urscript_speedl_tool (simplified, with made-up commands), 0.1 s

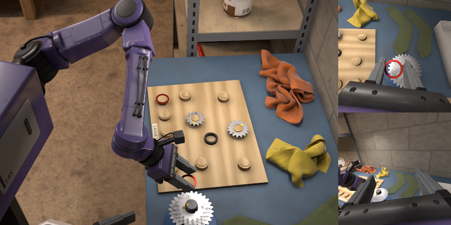R -59 855 400, 89 7 45, 46 -9 -88, 94. L 48 1028 645, 69 72 -7, -11 1 -99, 43. Base. Camera 1210, 0 76 65, 100 0 0

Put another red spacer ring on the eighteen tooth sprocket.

right: speedl(in_tool([0.000, 0.000, 0.000, 0.00, 0.00, 0.00]), a=5)
right: rq_move(0)
left: speedl(in_tool([-0.022, 0.067, 0.069, -0.22, -0.01, 0.22]), a=5)
left: rq_move(165)
set_base([0.000, 0.000, 0.00])
